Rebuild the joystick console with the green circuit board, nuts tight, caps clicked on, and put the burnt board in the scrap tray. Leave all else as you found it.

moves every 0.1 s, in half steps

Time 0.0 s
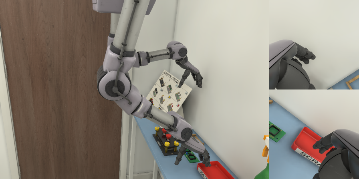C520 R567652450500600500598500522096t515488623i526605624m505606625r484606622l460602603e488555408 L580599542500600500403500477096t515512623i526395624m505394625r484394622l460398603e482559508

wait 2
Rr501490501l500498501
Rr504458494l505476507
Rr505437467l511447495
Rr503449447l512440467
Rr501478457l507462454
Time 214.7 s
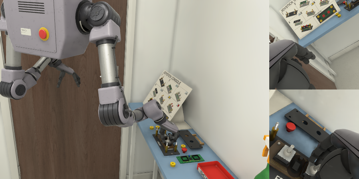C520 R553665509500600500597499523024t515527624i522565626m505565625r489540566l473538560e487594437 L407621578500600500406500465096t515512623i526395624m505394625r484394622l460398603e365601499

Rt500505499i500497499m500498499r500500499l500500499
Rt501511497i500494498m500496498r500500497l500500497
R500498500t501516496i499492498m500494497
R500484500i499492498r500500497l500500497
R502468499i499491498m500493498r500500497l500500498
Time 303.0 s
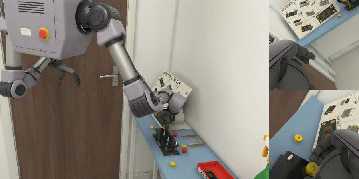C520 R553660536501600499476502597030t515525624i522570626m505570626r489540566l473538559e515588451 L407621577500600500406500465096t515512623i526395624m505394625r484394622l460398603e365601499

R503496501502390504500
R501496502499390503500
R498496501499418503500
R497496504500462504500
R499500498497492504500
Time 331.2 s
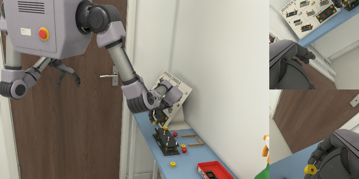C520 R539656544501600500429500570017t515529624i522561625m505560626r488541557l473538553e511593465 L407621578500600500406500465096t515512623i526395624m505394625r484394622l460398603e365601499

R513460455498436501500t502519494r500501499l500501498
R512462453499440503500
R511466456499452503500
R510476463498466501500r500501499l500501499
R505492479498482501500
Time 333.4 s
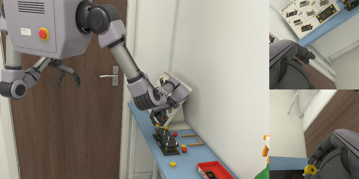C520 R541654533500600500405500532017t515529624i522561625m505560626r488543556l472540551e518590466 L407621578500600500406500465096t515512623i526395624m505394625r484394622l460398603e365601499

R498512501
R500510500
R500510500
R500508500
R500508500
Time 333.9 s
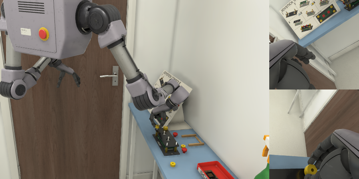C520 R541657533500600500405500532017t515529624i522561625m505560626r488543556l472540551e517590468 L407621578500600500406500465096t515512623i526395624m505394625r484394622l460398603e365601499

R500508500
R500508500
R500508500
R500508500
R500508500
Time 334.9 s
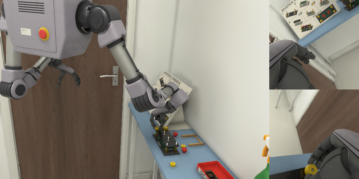C520 R541659533500600500417501556017t514529624i522561625m505561626r488543556l472540551e516590463 L407621578500600500406500465096t515512623i526395624m505394625r484394622l460398603e365601499

R501500497500606500500
R501502497502610499500
R499502498502612499500
R499502498502612499500
R499502498502616499500t504519494i499489496m500489495
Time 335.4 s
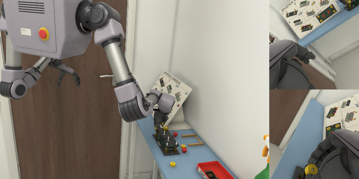C520 R541659534499600500506500600017t513530624i522561626m505562626r488543556l472540551e505591442 L407621578500600500406500465096t515512623i526395624m505394625r484394622l460398603e365601499

R499502498501614497500
R497502499499612498500
R497502499499616498500
R497502499499616498500
R497502499499614498500
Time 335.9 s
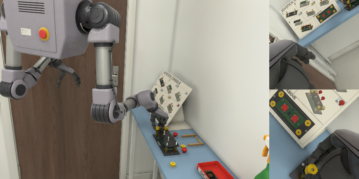C520 R541659534499600501590501544017t514530624i522561625m505562626r488543556l472540551e478600452 L407621578500600500406500465096t515512623i526395624m505394625r484394622l460398603e366601499

R498502501499616498500
R498502501497616499500
R498502501497614499500
R496500502497600499500
R496500502497556499500
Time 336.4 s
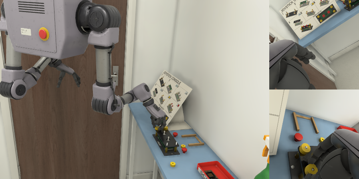C520 R542659534500600500587500450017t514530624i522561625m505562626r488543556l472540551e474602477 L407621578500600500406500465096t515512623i526395624m505394625r484394622l460398603e366601499

R496500502
R496500502500504500500t505519494
hold
R496500502
R498500501
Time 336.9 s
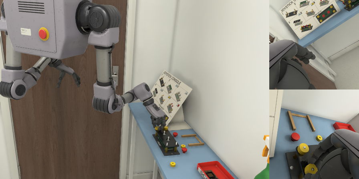C520 R541659534501600500585499447017t515530624i522562625m505562626r488543556l472540551e474602480 L407621577500600500406500465096t515512623i526395624m505394625r484394622l460398603e365601499

hold
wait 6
Rt502516495i499490497m500490497
R496500502500498500500t501507499i500496499m500496499
Rt500499500i500501500m500501500
R496502502501490502500
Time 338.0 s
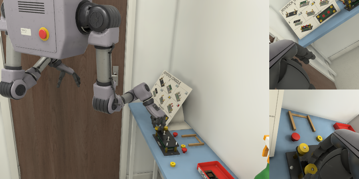C520 R541659534501600500585499448019t515529624i522563626m505563626r488543556l472540551e474602479 L407621577500600500406500465096t515512623i526395624m505394625r484394622l460398603e365601499

R496502502501454502500m500500499
R498502501500416500500t500499500i500500499m500500499
R497502499500400500500t500497500i500501500m500501500
R497500499503398501500t500494500i501506500m500506500r500499502l500499502
R497498499503394501500t500495500i501506499m500506499r500499505l500499504
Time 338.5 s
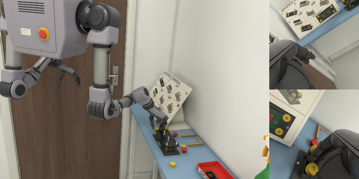C520 R541659534500600499599500515025t515526624i522566626m505566626r488542556l472540551e473602462 L407621578500600500406500465096t515512623i526395624m505394625r484394622l460398603e365601499

R498498496502392499500t500498500i500504499m500505499r500499505l500499504
R501498497503396501500i500501500m500501500r500499506l500499505
R502498499503396501500t500501500r500499505l500499504
R502498499503396501500r500499504l500499504
R501498497501396502500i500499500m500499500
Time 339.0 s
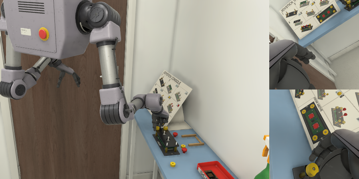C520 R540660534500600499541500591031t515524624i523570625m505570625r489540565l473538558e490596443 L407621578500600500406500465096t515512623i526395624m505394625r484394622l460398603e365601499

R504496498501394502500r500500501
R504496500501394502500r500500501
R502496499502394504500
R500496500502394504500
R503498501501394502500
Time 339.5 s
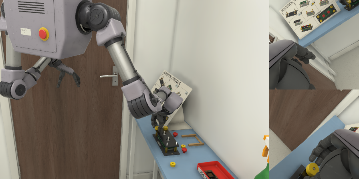C520 R541659533501600500447501585030t515524624i522569625m505569625r489540566l473537559e513589449 L407621577500600500406500465096t515512623i526395624m505394625r484394622l460398603e365601499

R503498501499404503500
R501496502499440503500
R498496501499476503500
R499500498
hold
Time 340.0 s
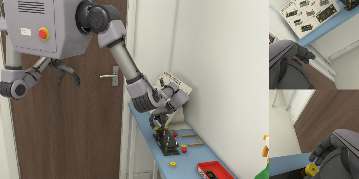C520 R541659533500600500414500552030t515524624i522569625m505569625r489540566l473537559e517590462 L407621577500600500406500465096t515512623i526395624m505394625r484394622l460398603e365601499

Rt500501500i500498500m500498500
R500500500500502500500t500504500i500495500m500495500
R500500500m500495500
R501500502500502500500t500504500i500495500m500495500
R501500502500504500500t500504500i500495500m500495500
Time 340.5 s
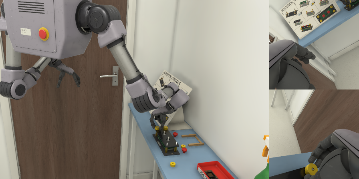C520 R541659533500600500415500553022t515528624i522564625m505564625r489540566l473537559e517590462 L407621578500600500406500465096t515512623i526395624m505394625r484394622l460398603e365601499

Ri500495500m500495500
R500500500500510500500t500501500i500499500m500499500
R500500500498544501500t500508498i500496499m500496498r500500499l500500499
R501502497499582498500t501516495i499493497m500493496r500500497l500500497
R499502498499602498500t502521493i499490496m500491495
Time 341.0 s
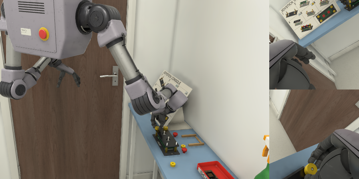C520 R541659534500600499437501578018t514529624i522563626m505562625r489540565l473537558e515589453 L407621578500600500406500465096t515512623i526395624m505394625r484394622l460398603e365601499

R497500499502610499500t503519494r500500497
R497500499502612499500r500500497l500500498
R498500501502612499500i499490497l500500498
R498500501502612499500m500490496r500500497l500500498
R496500502501608497500l500501498
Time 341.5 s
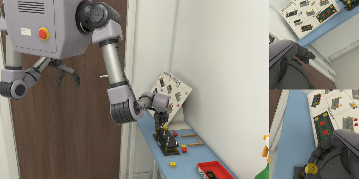C520 R541659534498600500534501594017t514530624i522563625m505563625r489540560l473537555e494595442 L407621578500600500406500465096t515512623i526395624m505394625r484394622l460398603e365601499

R497500504498612496500r500501497l500501498
R497500504499612498500
R499500503499610498500t504518494r500501498l500501498
R499500503498612496500
R499500503498610496500r500501499
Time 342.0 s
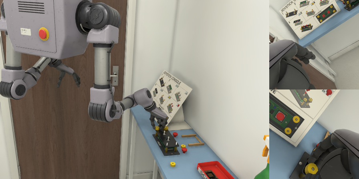C520 R541659534499600501598501517017t514530624i522563625m505563625r488542557l473539552e473602460 L407621578500600500406500465096t515512623i526395624m505394625r484394622l460398603e366601499

R500500504499610498500
R500500504497610499500r500501499l500501499
R500498504497606499500
R499498503498566501500
R499498503498522501500
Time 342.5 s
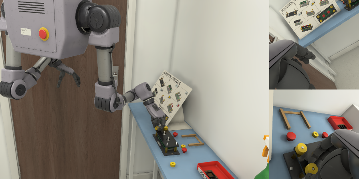C520 R541659534500600501575500434017t514531624i522563625m505563625r488543556l472540551e476602483 L407621578500600500406500465096t515512623i526395624m505394625r484394622l460398603e365601499

Rt505517495
hold
Rt503513496i499492497m500492497
Rt501505499i500497499m500498499
R500500504500498500500t499500500i500501500m500501500
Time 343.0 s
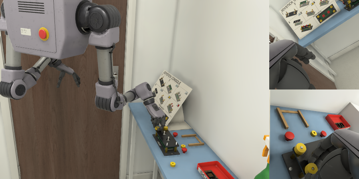C520 R541659534500600500574500433019t515530624i522564625m505564625r488543556l472540551e477602484 L407621577500600500406500465096t515512623i526395624m505394625r484394622l460398603e365601499

R499500503500496500500t499499500
R499500503500490500500m500500499
R499500503500452500500t500499500i500501500m500500499
R498500501501412502500t500497500i500503500m500502500
R496502497500394500500t500496500i500504500m500503500
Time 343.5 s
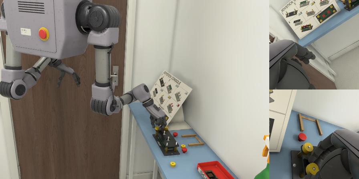C520 R541659534499600500596501472024t514528624i522567626m505567625r488543556l472540551e473603475 L407621577500600500406500465096t515512623i526395624m505394625r484394622l460398603e365601499

R499500498502390499500t500497500m500503500
R499498498502390499500i500502500m500503500r500500501l500500501
R500498496500390500500m500501500r500499505l500499504
R500500496501388502500t501499500r500497506
R501500497503390501500r500498507l500499504
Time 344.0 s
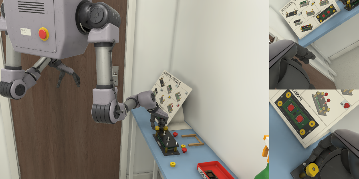C520 R541659534500600499573501569029t515525624i522569626m505570625r489541561l473539554e479600451 L407621578500600500406500465096t515512623i526395624m505394625r484394622l460398603e365601499

R501498497503388501500r500499505l500499504
R501498497501390502500l500499504
R501500497501390502500r500500502l500499503
R502498499502390504500
R502498499500390504500
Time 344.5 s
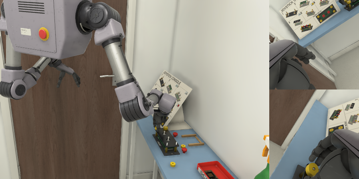C520 R541660533501600499479501598030t515525624i522569626m505570625r489540566l473538559e505591443 L407621577500600500406500465096t515512623i526395624m505394625r484394622l460398603e365601499

R502498499499388503500l500500501
R502498499501390502500
R502496499500398504500
R501496502500434504500
R499498503499476503500
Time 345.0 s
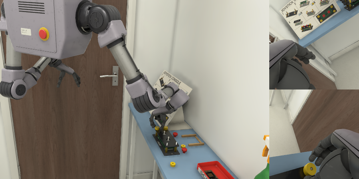C520 R541659534500600501415500553030t515525624i522569626m505570625r489540566l473538560e516590461 L407621578500600500406500465096t515512623i526395624m505394625r484394622l460398603e366601499

hold
R499500498
Ri500498500m500498500
Rt500504500i499494500m500495500
R500500500498502501500m500495500
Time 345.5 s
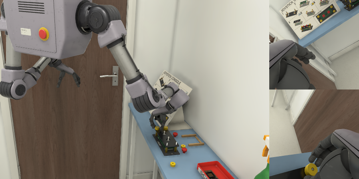C520 R541659533500600500415500552025t515527624i522566626m505566625r489540566l473538560e516590462 L407621578500600500406500465096t515512623i526395624m505394625r484394622l460398603e365601499

Ri499494500m500495500
R500500500500504500500t500503501i499494500m500495500
Rt500498500i500499499m500495500
R501500497500510500500t500501500i500497499m500499500
R502500499500544500500t501509498i500494498m500497498r500500499l500500499
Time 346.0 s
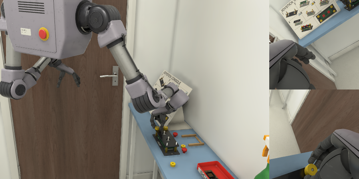C520 R541659534500600500420500560021t515527625i522563626m505563626r489540566l473538560e516590461 L407621578500600500406500465096t515512623i526395624m505394625r484394622l460398603e365601499

R501500497500584500500t501517495i499490497m500494496r500500497l500500497
R499500498500604500500t502521493i499488496m500491495
R497500499500608500500t503518494m500490496r500500497
R498500501502612499500r500500497l500500498
R498500501501610497500l500500498
